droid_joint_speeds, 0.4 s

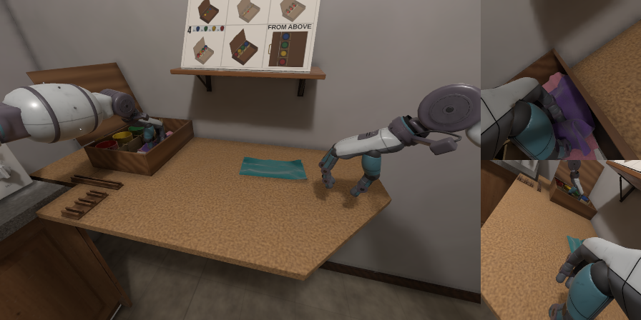R joints 110 60 -65 113 96 -69 -11, 681 -183 1007, 0 0 -100, 46 89 0, 40, tips 21 28 153, 30 88 155, 6 88 154. L joints 131 56 -105 69 91 -48 10, 932 510 931, 0 2 -100, -100 7 0, 26, tips 22 -35 153, 30 -81 155, 6 -82 154. Torso joints 355. Base. Head 10 32. Camera 247 15 1327, 84 14 -52, 17 -99 0

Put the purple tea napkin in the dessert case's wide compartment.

[0.00, 0.00, 0.00, 0.00, 0.00, 0.00, 0.00, 0.67, 0.000, 0.000, 0.000, 0.000, 0.000, 0.000, 0.000, 0.000, 0.000, 0.02, 0.01, 0.01, 0.00, 0.00, -0.03, -0.01, 0.78, -0.002, 0.000, 0.002, 0.000, 0.000, 0.000, 0.000, 0.000, 0.000, 0.000, 0.000, 0.000, 0.000, 0.00, 0.00]
